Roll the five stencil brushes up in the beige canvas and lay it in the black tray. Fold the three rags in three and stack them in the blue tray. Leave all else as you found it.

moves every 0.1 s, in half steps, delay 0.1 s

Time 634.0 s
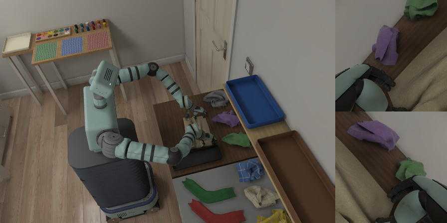C550 R532875491501600500599499517040t513513604i518567605m504566605e480800425 L523875544501600500402501483042t513489604i518435605m504434605e450791579

Rt502531490i499479494m500490497 Lt504462487i499522493m500512497
R498502500t502525492i500483496m500490498 Lt500506501i500494501m500498501
R496500499t501509498i500493499
Rt499496503i500501502m500498501 L494496499t498524505i501485503m500490503
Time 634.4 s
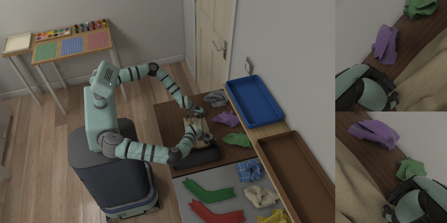C550 R532876491501600500599499517001t514538598i517549602m504556603e480801425 L523876543502600500402502483012t514469601i517447603m504443603e450791579

Rt499494503 Lt499513502i501490502m500493502
Rt499493503i500501501m500499501 Lt499509501i500496500
R498498500i500502501m500499501 L498498500t500507501i500501500
Rt500497502 Lt500507501
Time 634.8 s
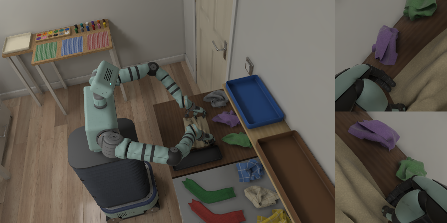C550 R532875491501600500599499517006t513533601i517549603m504555604e480801424 L522875543502600500402502483035t513483604i518435606m504436605e450791579

Ri500501501
hold
Rt500501500m500499500 Lm500499500
Rt500500501 Lm499500500
Rt500503499i500498499m500498500 L498500502t501501500m500501500
Rt500504499i500497499m500498500 L496504501500500498500
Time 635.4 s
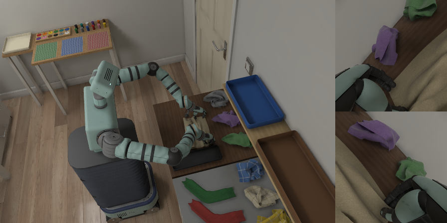C550 R532875491501600500599499517008t513531603i517550604m504553604e480800424 L522875543502600500402502483040t512488605i518437605m503434606e450790579

Rt500505498i500496499m500498500 Lt501500500m500501500
Rt500503499 L494504499500500498500m500501500
Rm500499500 L494504499t501500500
L492504499t501500500
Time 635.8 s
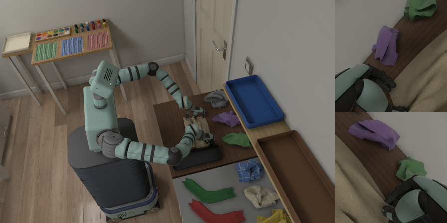C550 R532875491501600500599499517001t513535602i517547603m504551604e480800424 L522875543503600500402503483038t512486605i518437605m503435606e450791580

Rt500502500 Lt501500500
L494504499
Rm500499500 L492504501m500501499
Rt500502499i500498500 L492504501
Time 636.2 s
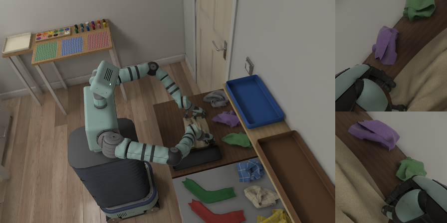C550 R532875491501600500599499517001t513535603i517547604m504550604e480800424 L521875543503600500402503483034t512483604i518437605m503436605e450791580

L492504499
R500500500 Lt501504501
Rt500503499m500499500 L492502499t501505501
Lt501506501
